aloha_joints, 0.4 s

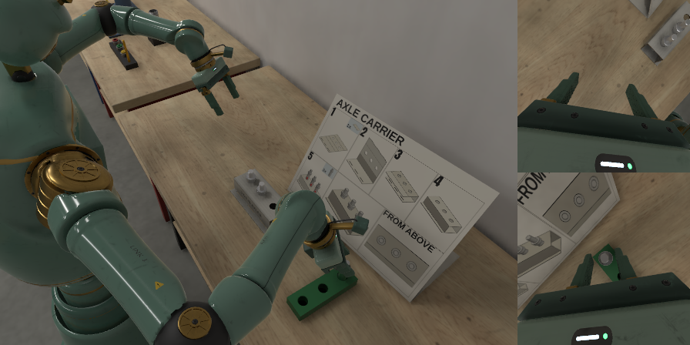R joints 71 85 -73 113 -149 79 47, 492 -500 87, 44 -28 -85, -53 -85 1, 40. L joints 102 37 -92 102 -111 71 -15, 546 72 153, 24 -41 -88, -87 -49 -1, 86. Torso joints 278. Base. Camera 116 -740 785, 39 58 -71, 82 -57 -2
[1.772, 0.648, -1.607, 1.784, -1.941, 1.237, -0.258, 0.78, 1.245, 1.478, -1.276, 1.968, -2.605, 1.376, 0.813, 0.36, 0.278, 0.000, 0.000, 0.000]

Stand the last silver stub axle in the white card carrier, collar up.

[1.771, 0.649, -1.607, 1.784, -1.941, 1.236, -0.258, 0.78, 1.230, 1.472, -1.283, 1.960, -2.613, 1.353, 0.832, 0.36, 0.278, 0.000, 0.000, 0.000]
